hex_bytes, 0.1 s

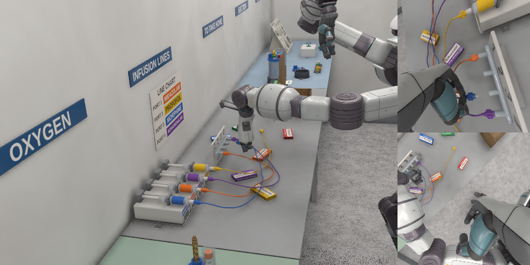R 505 419 1807, -3 50 -86, 14 86 49, 16, tips 24 33 133, 26 83 135, 9 55 93. L 150 825 1854, 5 75 66, -8 -65 75, 0, tips 24 -46 133, 28 -66 135, 9 -55 84. Base. Camera 907, -3 38 93, 100 7 0

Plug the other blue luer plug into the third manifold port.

800800800800800800DE1800800800800800800800800800839808816800800800FFD800800800800800800800800800800800800
